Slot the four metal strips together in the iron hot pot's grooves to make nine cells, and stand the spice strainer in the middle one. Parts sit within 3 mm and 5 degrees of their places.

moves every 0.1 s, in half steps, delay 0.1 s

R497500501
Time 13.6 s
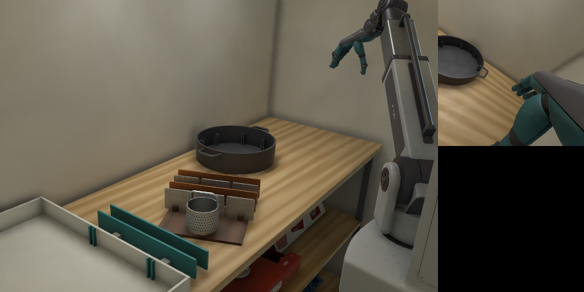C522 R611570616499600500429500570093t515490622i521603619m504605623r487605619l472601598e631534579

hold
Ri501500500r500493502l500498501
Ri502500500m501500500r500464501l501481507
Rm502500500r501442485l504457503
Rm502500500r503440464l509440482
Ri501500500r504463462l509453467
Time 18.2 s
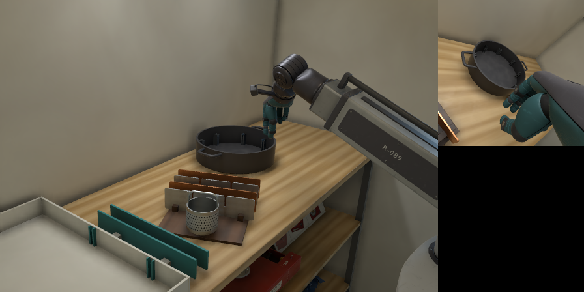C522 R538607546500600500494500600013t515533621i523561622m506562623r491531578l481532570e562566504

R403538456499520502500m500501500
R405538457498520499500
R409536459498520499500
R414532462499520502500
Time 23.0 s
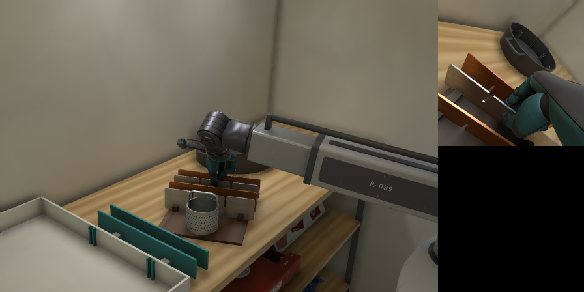C522 R503640530500600500521500598004t515538622i524559622m506556623r491531578l481532570e524592493

Ri500497499
Ri500503501
Ri500502500
Ri500503501
Ri500501500
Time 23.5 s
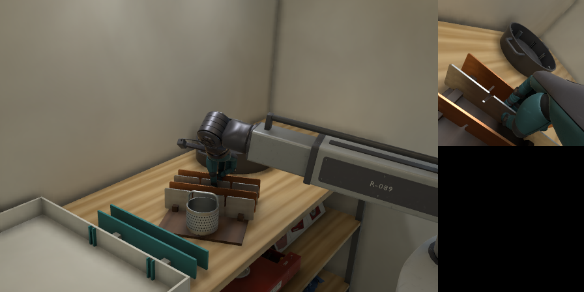C522 R503640530500600500521500598003t515538622i524558622m506556623r491531578l481532570e524592493

hold
hold
Ri500501500
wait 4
Rt500505498i500503501m500498499l501500500
Rt501512496i499499500m500495498r500499496l501499497
Rt502518492i499495498m499491496l502499496
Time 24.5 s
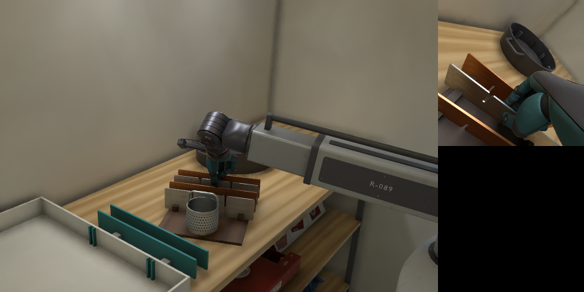C522 R503640530500600500521500598003t515540621i524561623m506556623r491531578l482532570e524592493

Rt502515493r500499496
R501494503t502513494m499489495r500499496l502500496
R501480503i499498500r500499496l501500496
R502462501r500499496l501499496
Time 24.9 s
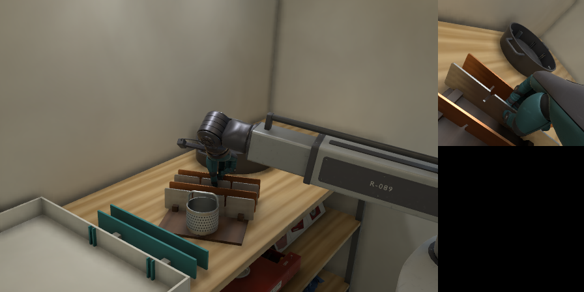C522 R503639530500600500521500598000t515543621i523557621m506556623r492530573l483531565e524592493

R502444501t502513494r500499496l501499496
R501432503m500488494r500499496l501500496
R501424503i500497499r500499496
R501432503i500495498m499491495r500499496l500500498
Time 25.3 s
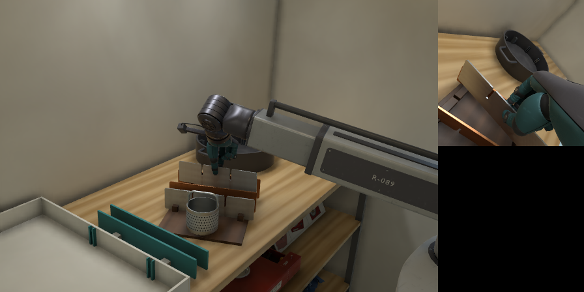C522 R503628530500600500521500598000t517543621i522559622m507553622r492528568l483531559e524583493

R502450501
R501472503
R501486503t499514494m499493496r500501498l501501499
hold
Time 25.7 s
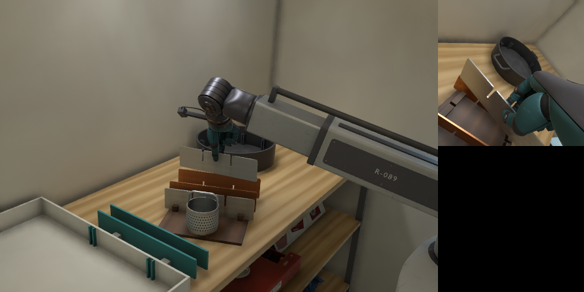C522 R503619530500600500521500598000t517543621i523559621m506553622r492528566l483530558e524574493

hold
Rt499513494i499494499m500492496r500501498
hold
hold
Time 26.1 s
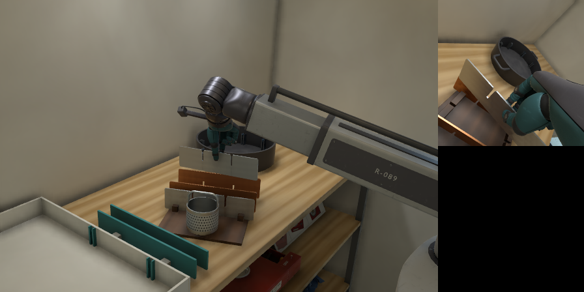C522 R503619530500600500521500598000t516543621i523559622m505554622r492529565l484531556e524574493

R506498514500492500500
R511498531502484501500
R519498550502474501500
R523498564502468501500
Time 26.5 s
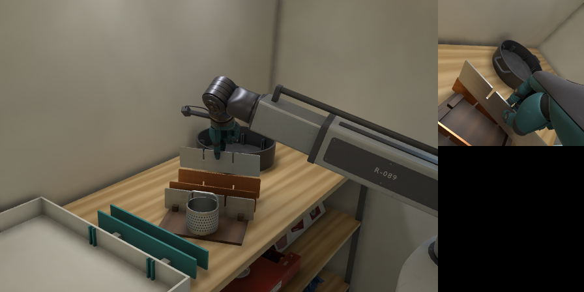C522 R504619533500600500516500599000t516543621i523559622m505554622r493529564l484532556e526574495

R527498573502462501500
R528498576502460501500
R528498576504460502500
R528498576503460504500t498513494
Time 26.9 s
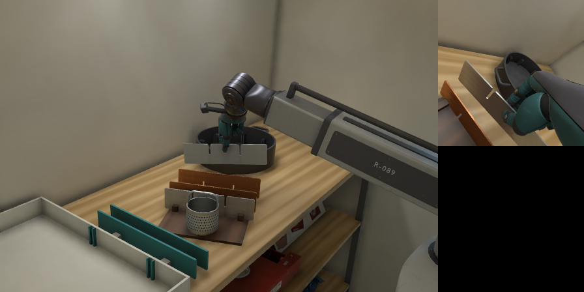C522 R510619549500600501487499599000t516543621i523559622m505554622r493529564l484532556e537575507

R530498577503460504500
R530498577503460504500
R528498576501460503500
R528498576501460503500
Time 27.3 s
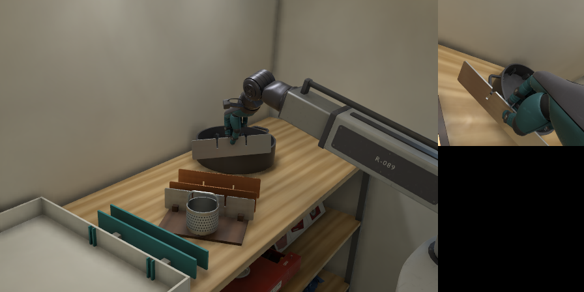C522 R516619565497600502459497591000t516543621i523558622m505554622r493529564l484532556e549575522

R528498576503460504500
R528498576503460504500
R526496575501460503500
R528496576501460503500
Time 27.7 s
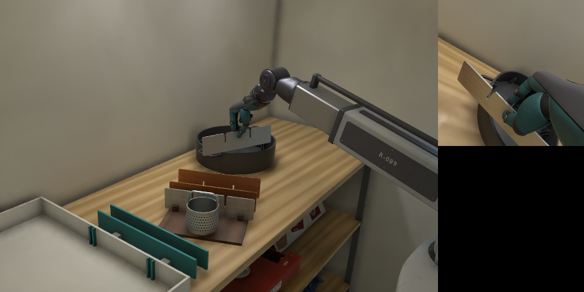C522 R521619580495600501435496576000t515543621i523558622m505554622r493529564l484532556e559575540

R528498576501460503500
R528498576501460503500
R526498575501462503500t498512494i499494498m500492496
R525498569499464502500
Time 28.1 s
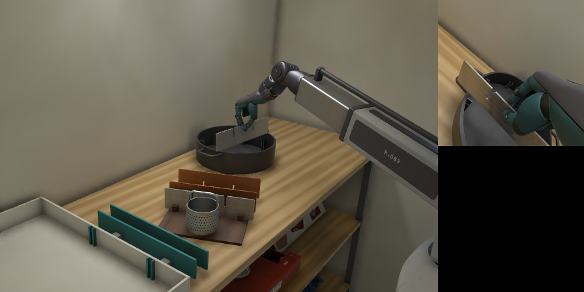C522 R527619596494600500416495553000t515543621i523558622m505554622r493529564l484532556e567575560

R520498553499472502500
R513498536499480502500
R507498517
hold
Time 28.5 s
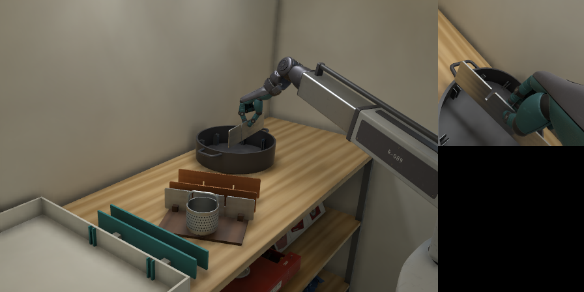C522 R530619605493600498408494538000t515542621i522557622m506554622r493529564l484531556e572575577

hold
hold
hold
R498496499
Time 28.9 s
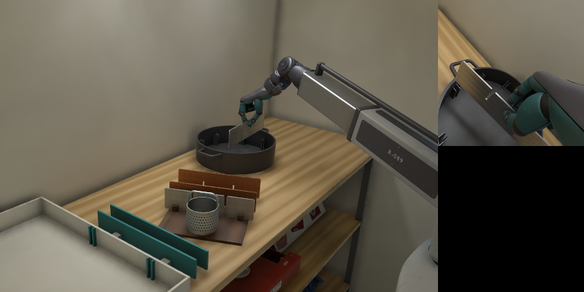C522 R530619606492600498407494537000t515542621i522557622m506554622r493529564l484531556e572575578

hold
R498498499
hold
R500498500
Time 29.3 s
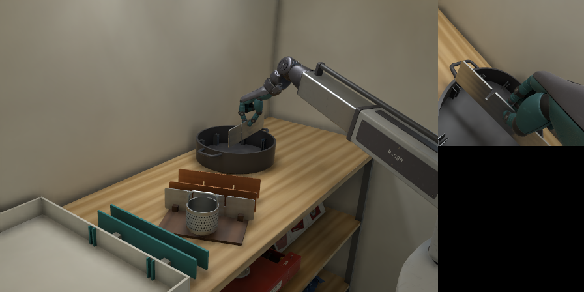C522 R530619606493600498407494537000t515542621i522557622m506554622r493529564l484531556e572575578

hold
R500498500500502500500
R502502501499506502500
R502512501499510502500
R502524501499512502500
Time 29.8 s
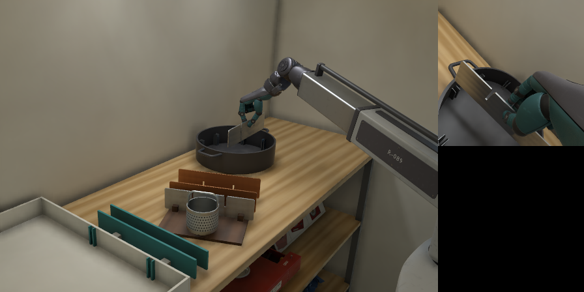C522 R530620606492600498409493540000t515542621i522557622m506554622r493529564l484531556e572576577

R502534501
R502542501
R500540500
R500532500
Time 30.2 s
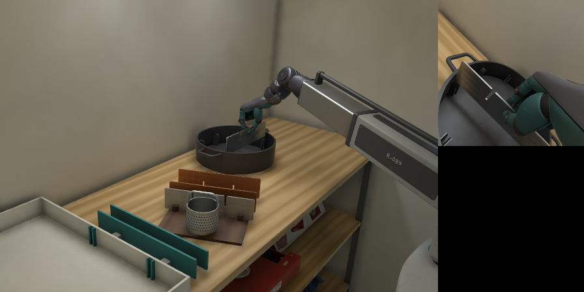C522 R530626606491600498410493544000t515542621i522558622m506554622r493529564l484531556e573582576

R500520500
hold
hold
hold
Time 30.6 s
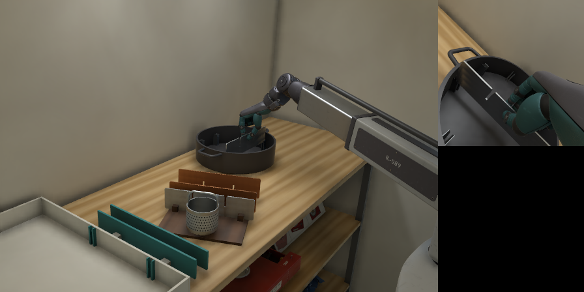C522 R530631606491600498410493544000t515542621i522557622m506554622r493529564l484531556e573586576

R499508502501502498500t498512495
R497518501
R497532501499502497500
R499538502
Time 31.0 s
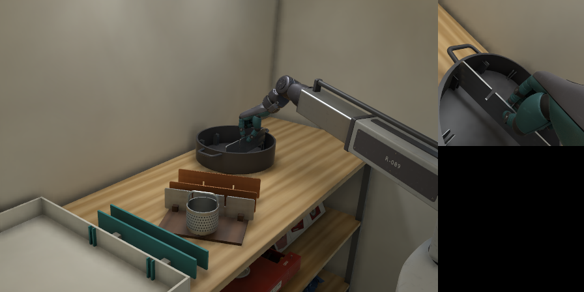C522 R530634606492600498411494544000t515542621i522557622m506554622r493529564l484531556e572588575

R499532502
R500522500t498509496i500496499m500494497
Rt499503499i500499500m500498499
R500500500t500499500i500501500m500501500r500500499
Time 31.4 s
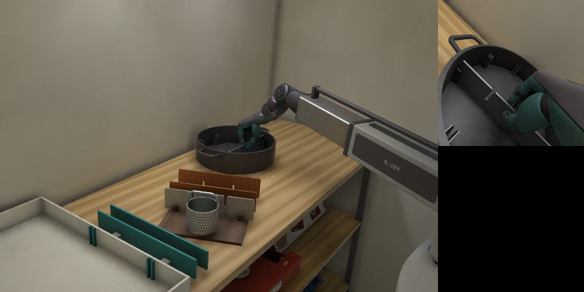C522 R530640606493600498411494545000t515542621i522557622m506554622r493529564l484531556e572594575

Rr500500501
R500500500t500499500i500501500m500501500r499500500
Rt500499500i500501500m500501500r500500499
Rt500497500i500503500m500503500r500500499
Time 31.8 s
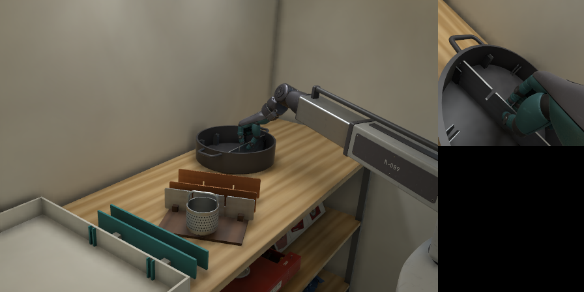C522 R530640606493600498411494545002t515540622i523559622m506555622r492529565l484531556e572594575

Ri500503500m500503500
Rt500496500i500503500m500504500r500500502l500500502
R499496502t500495500i501503501m500504500r499501507l499500505
R499480502i501503501r499501505l499500510
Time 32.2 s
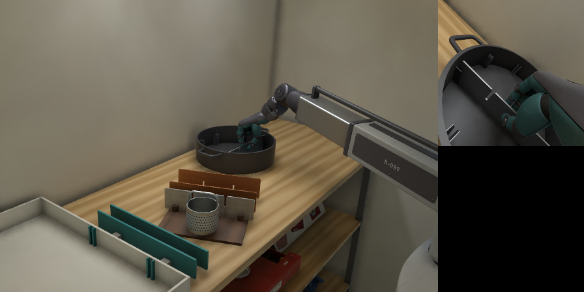C522 R530640606493600498411494545010t515536622i523562622m506560622r493529566l483531557e572593575

R500458500l499500506
R499430493500502500500m500501500r499502507l500501508
R493412483500508500500i500499500
R484422453500518500500i500498500r500501504
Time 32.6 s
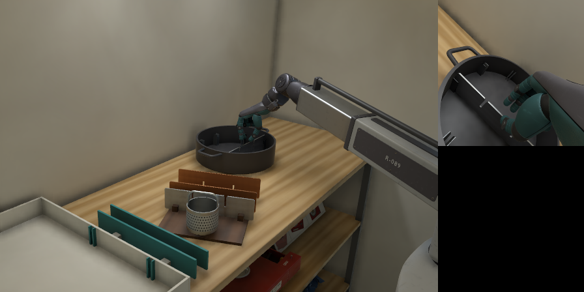C522 R530629605493600498411494546015t515533621i524565623m506562622r491531575l482532567e571586575

R476448426501530498500r500500502l500501502
R470476407499536497500l500501502
R467496404499538497500
R465504403499538497500l500500501
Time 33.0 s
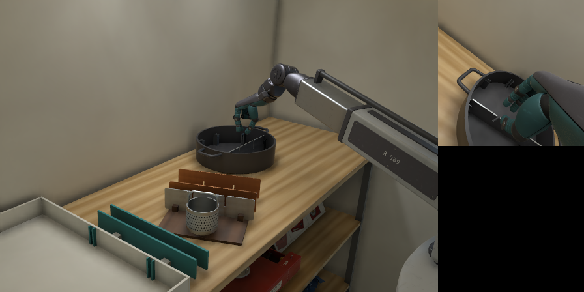C522 R526620592493600500421495561014t515533621i524563623m506562622r491531578l482532570e566576557

R467504404499538497500
R467504404499538497500
R467504404499538497500
R467504404499540497500
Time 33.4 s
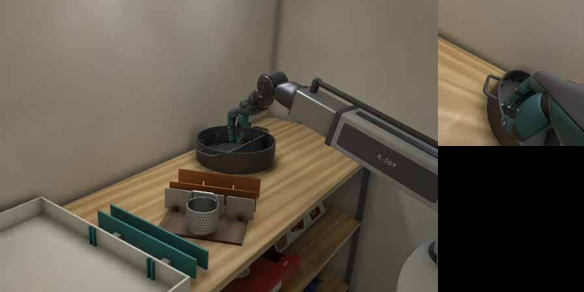C522 R519621571495600501441496581014t515533621i524563623m506562622r491531579l482532570e557577533

R466502405499540497500
R466504405498538499500
R466504405496538498500
R469504405496538498500
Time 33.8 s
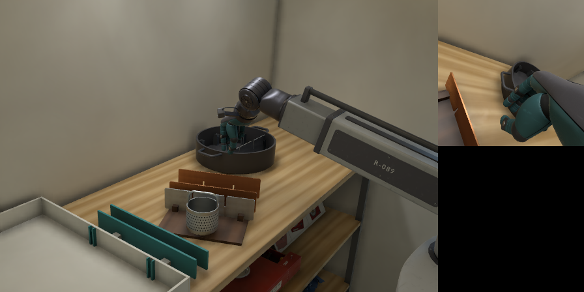C522 R511621548497600502469497595014t515533621i524563623m506562622r491531579l482532570e547578511

R467504404497538496500
R467504404497538496500
R466504405496538498500
R466504410496538498500
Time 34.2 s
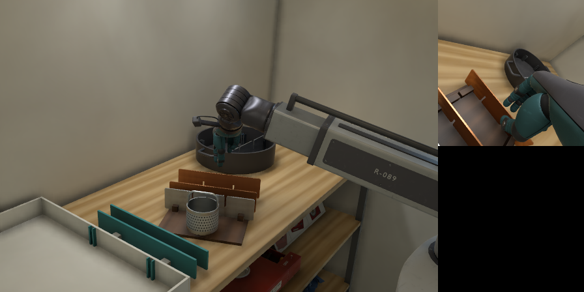C522 R506622530499600502493498600014t515533621i524563623m506562622r491531579l482532570e534578492

R469504416495536497500
R475504435495526497500
R485504456496518498500
R493502478
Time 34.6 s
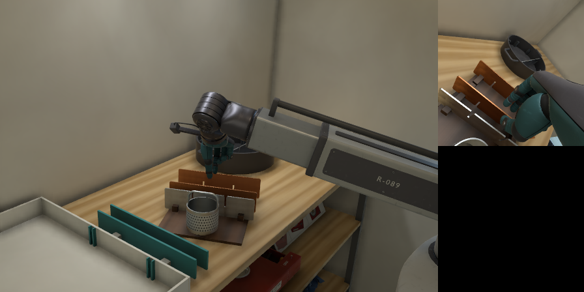C522 R499623512500600501519499598014t515533621i524563623m506562622r491531579l482532570e522578478

hold
R499500502
hold
hold
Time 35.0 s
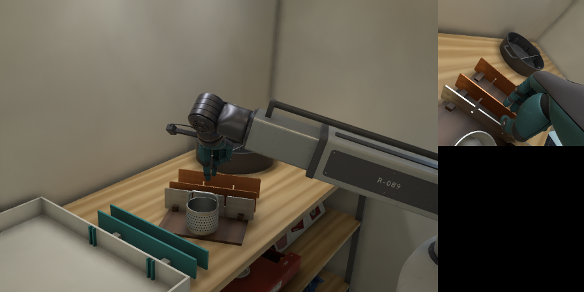C522 R499623510500600501521499598014t515533621i524563623m506562622r491531579l482532570e520578475

hold
R500502504
hold
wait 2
R503518504
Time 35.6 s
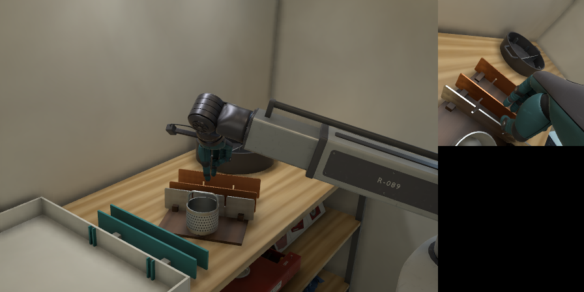C522 R499623510500600500521500598014t515533621i524563623m506562622r491531579l482532570e520578476

R504540505499502502500
R504560505
R503566504t500501500m500499500
R501556503t500504500i500497499m500496500
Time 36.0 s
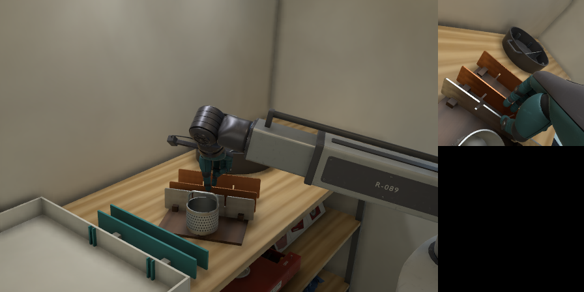C522 R499632510500600500522500598014t515533621i524563623m506562622r491531579l482532570e521584476

R501536503
R500516500t500504501i500498500m500496501
R498506499t500503500m500496500
Rt500503500m500495500
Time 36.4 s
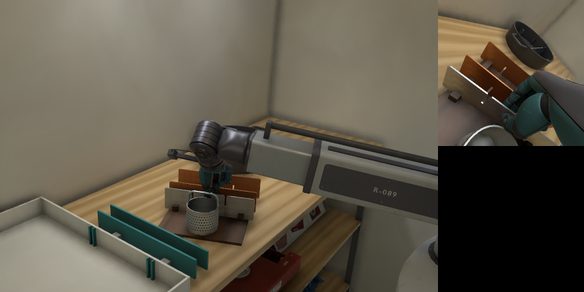C522 R499639510499600500522500598006t515538622i524560622m506558623r491531579l482532570e521591476

Rt500504500i500498500m500495500
Rt500502500i500496499m500496500
Rt500499500i500496499m500501500
R502500501i500496499m500501499
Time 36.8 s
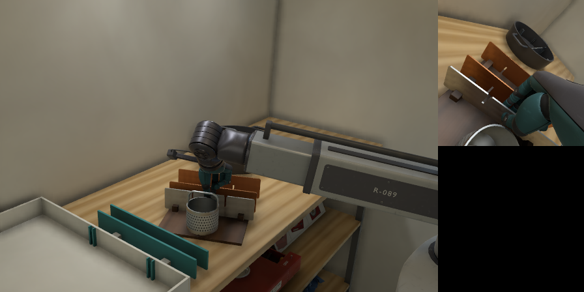C522 R499639510499600500522500598002t515539623i524557622m506554624r491531579l482532570e521591476

hold
Ri500497500
Rt500502499i500501500
Rt501509497i499498499m500496498r500500498l501500499
Rt502515494i499495498m500493497r500499496l501499496
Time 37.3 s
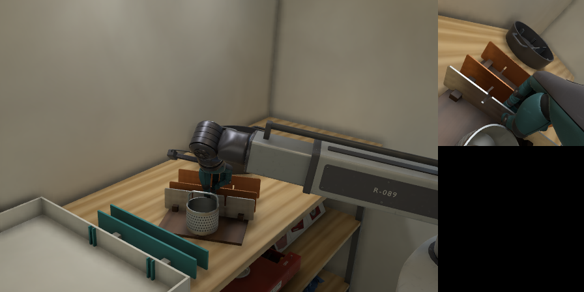C522 R499639510499600500522500598002t515538622i524555621m506555623r491531579l482532570e521591476

Rt502517493i498492497m499491496l502499496
Ri498492497m499491496r500499496l502499496
Rr500499496l502500496
R501496503r500499496l501499496
